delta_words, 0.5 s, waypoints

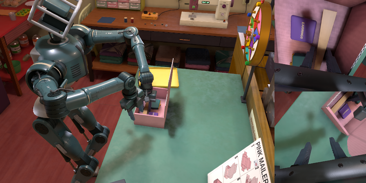R -7 825 928, 20 97 11, 66 -21 72, 50. L 44 970 1132, 1 100 1, -98 0 21, 31. Base. Camera 1848, 0 60 80, 100 1 0

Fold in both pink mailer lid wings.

R right 31 up 54 away 11 tipaway 12 cw 20 tipleft 8 L right 14 up 114 away 26 tipnear 3 tipleft 1 B500500500
